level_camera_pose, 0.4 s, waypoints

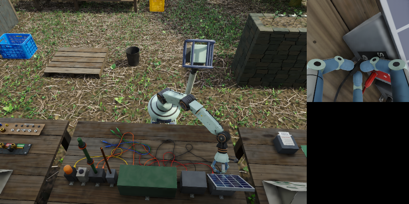R 447 1319 554, -5 74 -67, -89 -33 -31, 15, tips 0 -17 132, 12 7 130, -13 7 132. Base. Camera 1359, 0 74 67, 100 0 0
R612830389495574433411467469015t500500500i500500500m500500500 B500500500

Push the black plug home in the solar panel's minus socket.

R612830393495563423412460473015i501501501
